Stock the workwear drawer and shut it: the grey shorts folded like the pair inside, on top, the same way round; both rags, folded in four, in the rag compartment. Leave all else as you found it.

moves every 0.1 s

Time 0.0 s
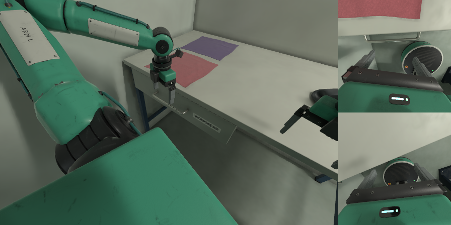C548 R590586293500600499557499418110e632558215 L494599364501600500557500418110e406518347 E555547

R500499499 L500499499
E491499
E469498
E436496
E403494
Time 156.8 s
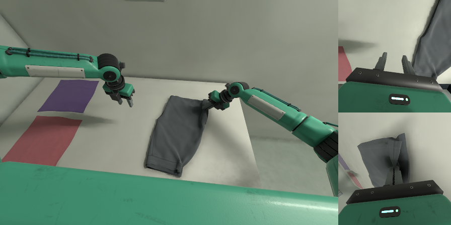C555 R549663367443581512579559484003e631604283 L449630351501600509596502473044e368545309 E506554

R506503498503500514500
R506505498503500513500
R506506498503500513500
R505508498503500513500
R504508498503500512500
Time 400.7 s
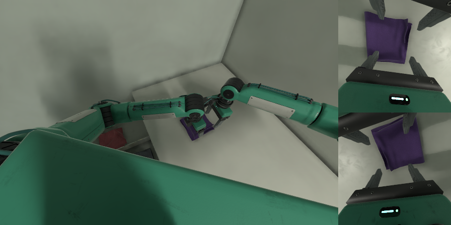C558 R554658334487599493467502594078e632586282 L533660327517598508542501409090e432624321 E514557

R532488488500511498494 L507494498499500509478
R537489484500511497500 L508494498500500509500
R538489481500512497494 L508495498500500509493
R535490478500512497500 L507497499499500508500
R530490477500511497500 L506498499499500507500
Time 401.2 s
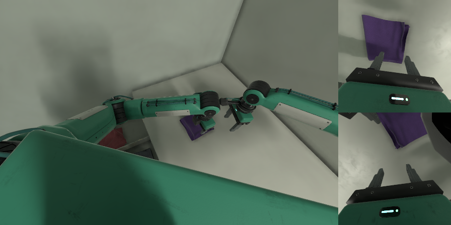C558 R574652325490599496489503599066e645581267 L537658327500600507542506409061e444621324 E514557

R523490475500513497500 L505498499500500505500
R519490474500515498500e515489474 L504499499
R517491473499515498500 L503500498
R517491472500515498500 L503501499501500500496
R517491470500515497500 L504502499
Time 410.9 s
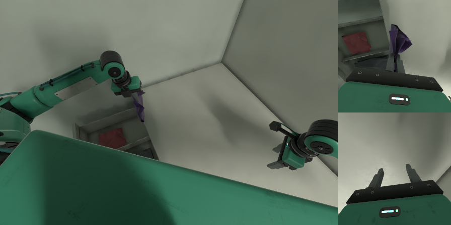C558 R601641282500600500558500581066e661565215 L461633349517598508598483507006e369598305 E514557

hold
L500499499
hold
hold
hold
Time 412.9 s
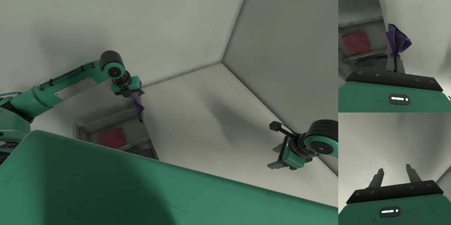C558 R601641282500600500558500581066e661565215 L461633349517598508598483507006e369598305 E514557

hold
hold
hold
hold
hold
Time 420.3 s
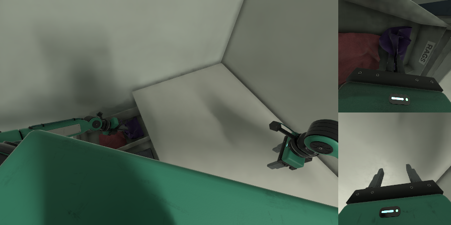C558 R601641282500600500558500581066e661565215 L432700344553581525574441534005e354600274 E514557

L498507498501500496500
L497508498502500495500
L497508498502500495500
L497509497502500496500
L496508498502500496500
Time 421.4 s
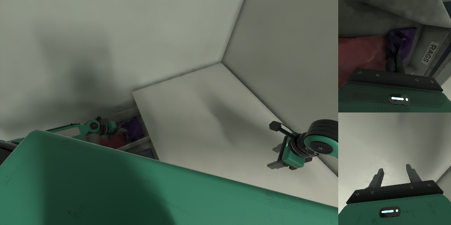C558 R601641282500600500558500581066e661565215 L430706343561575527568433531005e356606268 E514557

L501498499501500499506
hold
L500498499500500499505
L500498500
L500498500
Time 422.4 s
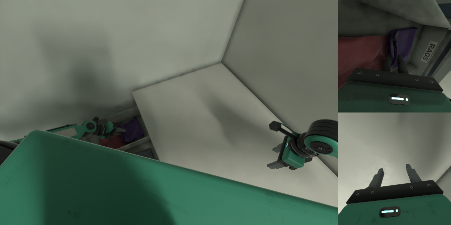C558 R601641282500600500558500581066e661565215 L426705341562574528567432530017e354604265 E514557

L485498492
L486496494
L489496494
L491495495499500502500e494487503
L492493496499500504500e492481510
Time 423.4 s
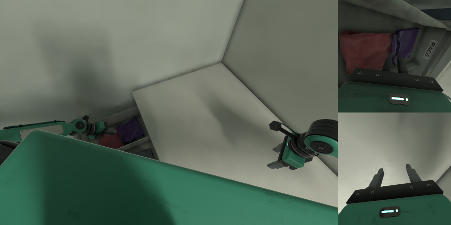C558 R601641282500600500558500581066e661565215 L416696336554580525573441533017e347586269 E514557

L499496499499500501500
hold
hold
L504501501498500505500
L508503503496500510503
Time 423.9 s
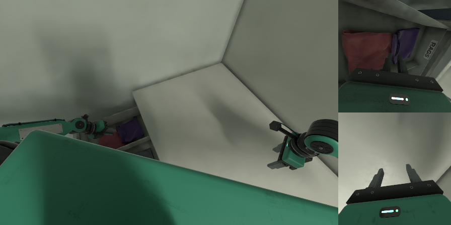C558 R601641282500600500558500581066e662565215 L417696336551583523575444535017e348585271 E514557

L509504505495500513500
L509504504494500513500
L508504505494500513500
L508504504495500513500
L508503504495500513500
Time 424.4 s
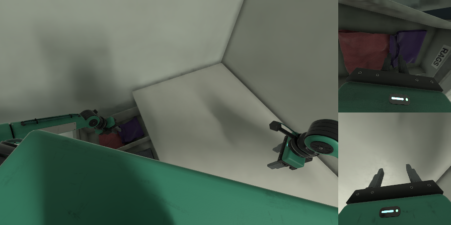C558 R601641282500600500558500581066e661565215 L422698339530594514586467539020e352593276 E514557

L508503504494500513503
L508503505494500513500
L508503505495500513500
L508502505495500513500
L508502504495500512500
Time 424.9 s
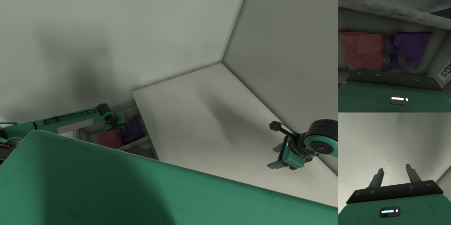C558 R601641282500600500558500581066e661565215 L426700342507600503591493541023e361605283 E514557

L505501502497500508500
hold
hold
hold
hold
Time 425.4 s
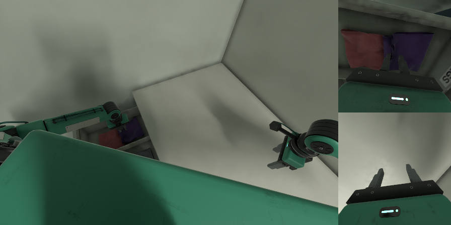C558 R601641282500600500558500581066e661565215 L427701343500600500591500542023e364609285 E514557

L500504499499500500500
L500509499499500501500
L500511499499500502500e507506505
L500511499499500502500
L500510499499500502500
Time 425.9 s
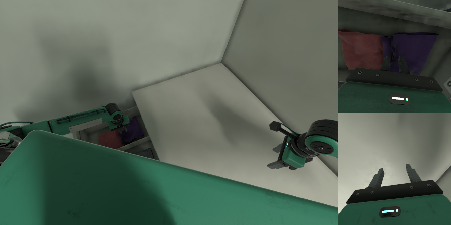C558 R601641282500600500558500581066e661565215 L427705342497600498591503541023e366611287 E514557

L500510498
L500506499500500501500
hold
hold
hold
L500499499500500499492
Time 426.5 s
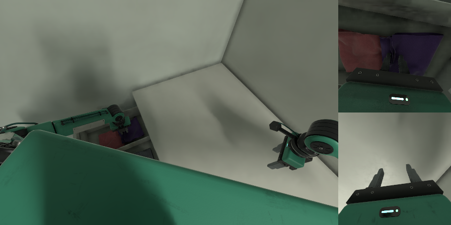C558 R601641282500600500558500581066e661565215 L427708342496600498591505541023e368613287 E514557

L500500499501500499486
L499500500501500499500
L500499500501500498495
L500499500
hold
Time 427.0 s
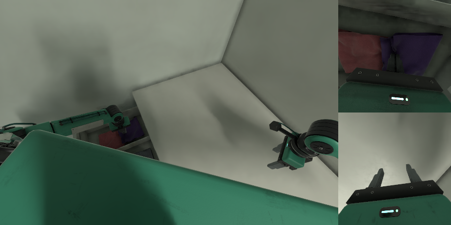C558 R601641282500600500558500581066e661565215 L427708342498600499591502542003e367612286 E514557

L500500499500500499500
hold
hold
hold
hold
L499495499502500496500
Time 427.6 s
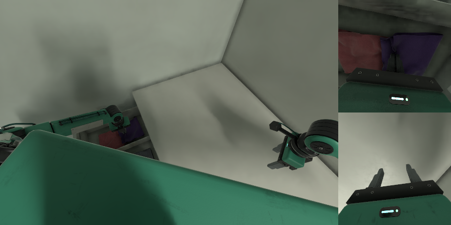C558 R601641282500600500558500581066e661565215 L427708342499600499591502542003e367612286 E514557

L498492499504500492500
L497492498504500490500
L497493498504500490500
L496495497504500491500
L496497497505500491500
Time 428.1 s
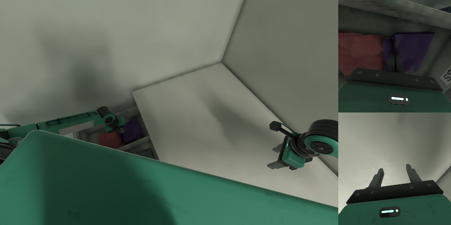C558 R601641282500600500558500581066e661565215 L426705342515599506590484541003e360605281 E514557

L496497497505500491500
L495497497504500491500
L494498497504500490500
L493498497504500490500
L494498496504500491500
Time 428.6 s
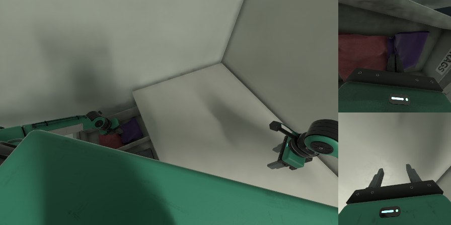C558 R601641282500600500558500581066e661565215 L423704340532594514585465539003e354599276 E514557

L494498496504500492500
L496499497502500495500
hold
L500499500500500499500
hold
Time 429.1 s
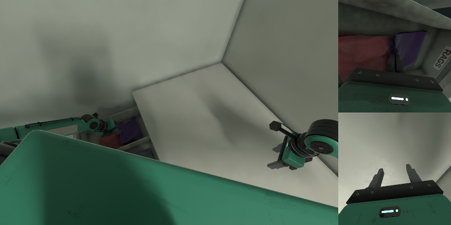C558 R601641282500600500558500581066e661565215 L421704340539591517582458538003e353596275 E514557

L500499499
hold
L500499499500500500514
L500499499500500500505
L500499500500500500507
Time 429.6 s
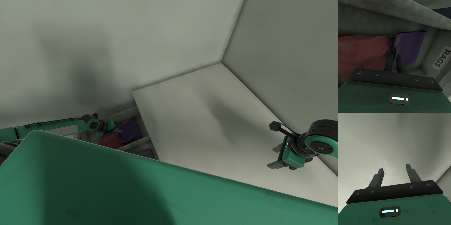C558 R601641282500600500558500581066e661565215 L421704340539590517582457538005e353596275 E514557

hold
L500498499500500500504
hold
L499498499
L497497498
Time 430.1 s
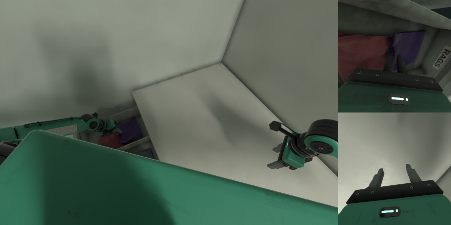C558 R601641282500600500558500581066e661565215 L421703340539591517582457538013e352595275 E514557

L494495496
L491494495
L489490494500500500505
L489484491
L489476488500500500507
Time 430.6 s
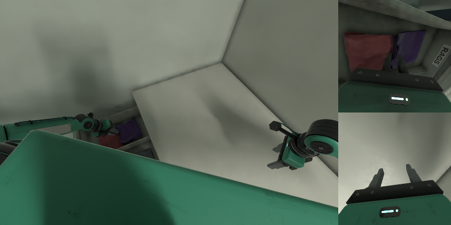C558 R601641282500600500558500581066e662565215 L416699337539591517582458538018e349588274 E514557

L490466485
L490460481500500500503
L491457479
L491459477500500500503
L490464476
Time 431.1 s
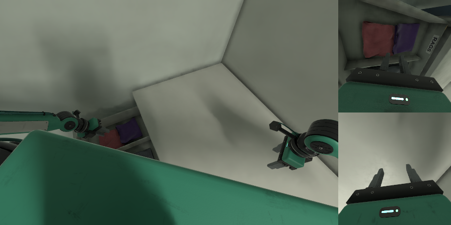C558 R601641282500600500558500581066e662565215 L411678327539591517582458538027e344559276 E514557

L490472475500500499500
L491479475501500498500
L491484475501500497505
L492487476e504475499
L493490477500500498500e499486487
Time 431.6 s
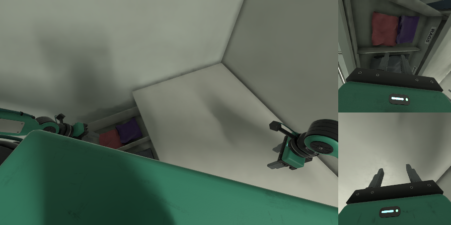C558 R601641282500600500558500581066e661565215 L406667314541589518581455537032e347537278 E514557

L494491478501500498500
L493492478501500498500e494496471
L493493478501501498504e493499467
L493494477501501497500e494500466
L492496474e495500464
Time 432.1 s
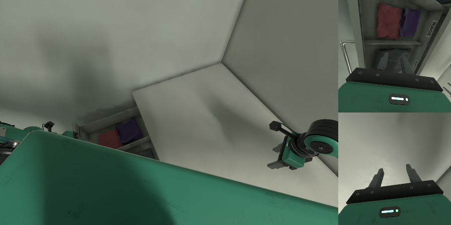C558 R601641282500600500558500581066e662565215 L402664303544587520580452536036e344534263 E514557

L494497475501500498500e496501464
L497498484e498501478
L499499494e499500493
hold
hold
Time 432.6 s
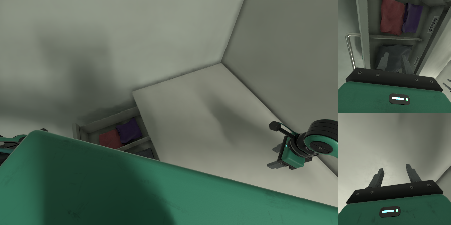C558 R601641282500600500558500581066e662565216 L400663296546587521579450536036e343534253 E514557

hold
L498499497
L491500489501500498500e499502479
L484502481501500497500e499507461
L482502478502500496500e501510454
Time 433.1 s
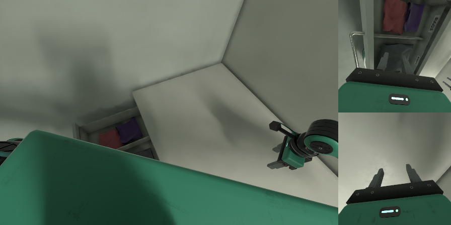C558 R601641282500600500558500581066e661565215 L396664292548585521578448535036e343535244 E514557

L479503474502500495500
L475505470503500494500
L475508469503500494500
L478509471503500494500
L481510475503500494500
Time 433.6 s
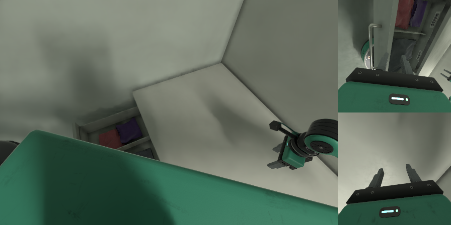C558 R601641283500600500558500581066e662565216 L384667277556579525572438532036e347544216 E514557

L485511480503499494500e511524466
L489512484502500495500e510524472
L492513487501500497500
Re500500500 L493515489500500498500e510525480
L494518491e519540468
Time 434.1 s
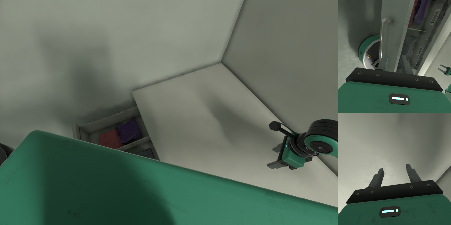C558 R601641282500600500558500581066e662565216 L378674269562573528566432530036e352557202 E514557

L495520491501500499500e526547463
L497522492501500499500e527549470
L498523494501500499500e526546478
L498521497500500499500e520539488
L499513499e511523496
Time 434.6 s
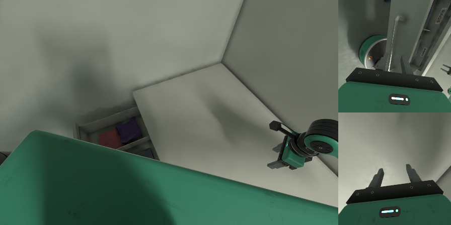C558 R601641283500600500558500581066e662565216 L376686265564571530564429530036e366582188 E514557

hold
hold
L499500499
hold
L498492500500500501500e495489501
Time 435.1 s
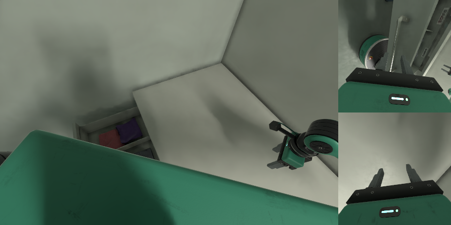C558 R601641283500600500558500581066e662565216 L376687265564571529564430530036e367584188 E514557

L497481500499500502500e489473503
L496474499499501503500e486464505
L495472499499501503500e486458506
L495472500499500503500e487460509
L496472499499500503500e490459508
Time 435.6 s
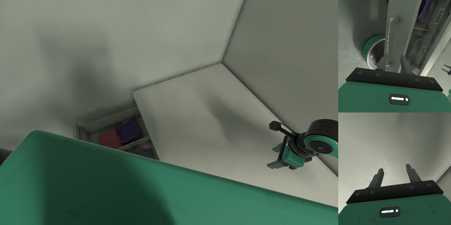C558 R601641283500600500558500581066e662565216 L374673265560575527569434531036e360565191 E514557

L497480499499500503500e494469505
L499491500e498487502
Le500499500
hold
hold
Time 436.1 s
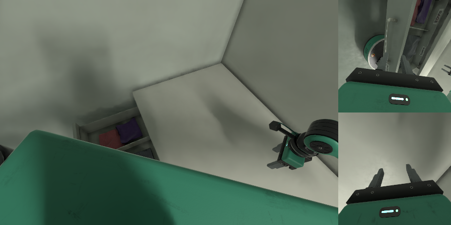C558 R601641283500600500558500581066e662565216 L373670265558577526570436531036e358557192 E514557

hold
hold
L499500499
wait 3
L499500500
L496501498499499502500
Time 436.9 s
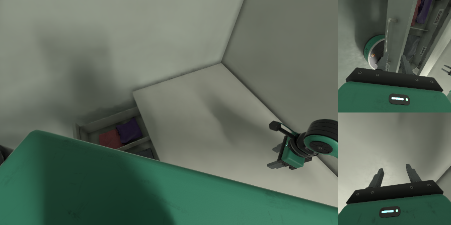C558 R601641283500600500558500581066e662565216 L373670265558577526570436532036e358558192 E514557

L491503496497499504500
L484504493496499507500
L477505491495498511500
L470506489493498514500
L465506489493498516500e492479515
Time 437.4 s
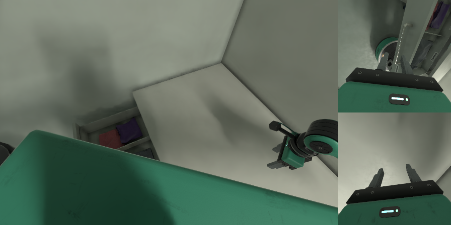C558 R601641283500600500558500581066e662565216 L361673261542589520580454539036e356551196 E514557

L459504490493497518500e493477515
L455501492495497520500
L453498494496499521500
L453495498498500521500
L454492504501501520500
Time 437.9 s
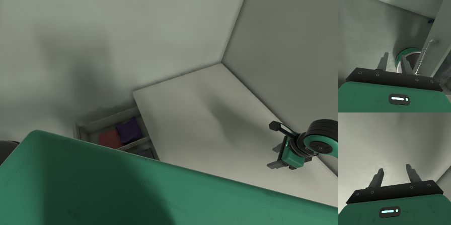C558 R601641283500600500558500581066e662565216 L336672258506599514589488544036e351538208 E514557

L459490509504503519500
L467488514506505516500e493478536
L477489518508507511500e494480537
L487491521509508507500e493485541
L498494521510509502500e494488542
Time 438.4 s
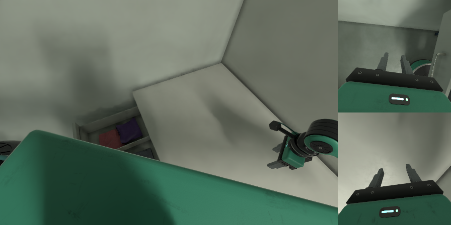C558 R601641283500600500558500581066e662565216 L323667268487595528594503533036e347527227 E514557

L510497520509510497500e495493542
L522501517508509491500e496498540
L529504514507507486500e496504539
L533507509505505483500e496509538
L537509504503503481500e496514536
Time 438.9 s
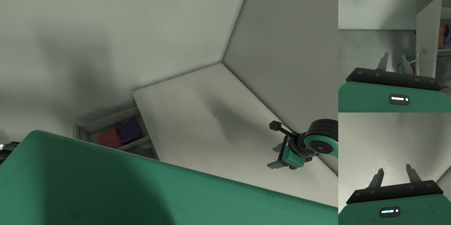C558 R601641282500600500558500581066e662565216 L337669275513591539596478519036e345526249 E514557

L539510498500501480500e497516533
L539508493498500479500e497519527
L539506488497500479500e498519524
L536504485496499480500e499518522
L533503484495499482500e499519517
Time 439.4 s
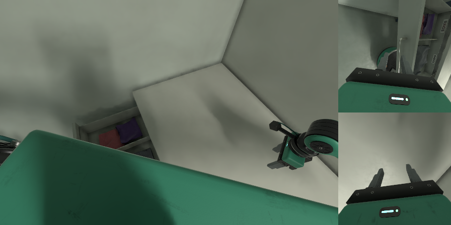C558 R601641282500600500558500581066e662565215 L358673270546581535581445522036e344536264 E514557

L529501483495499484500e499517512
L525500484495499485500e499515509
L521499486495499488500e499514506
L515498489496499491500e500509506
L510498492497499494500
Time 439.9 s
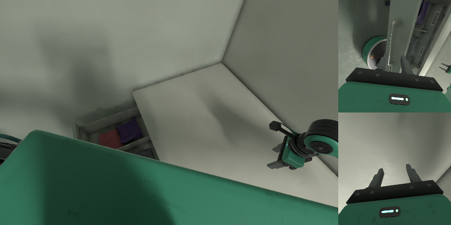C558 R601641282500600500558500581066e662565215 L369673264563572530566430529036e343543268 E514557

L505499495
L502499498500500499500
hold
hold
L505513500
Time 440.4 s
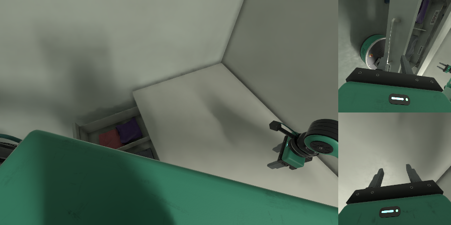C558 R601641282500600500558500581066e662565215 L370673263564571529565430529036e343544269 E514557

L510525502
L512529503
L510526503
L511523503
L512520504500501500500
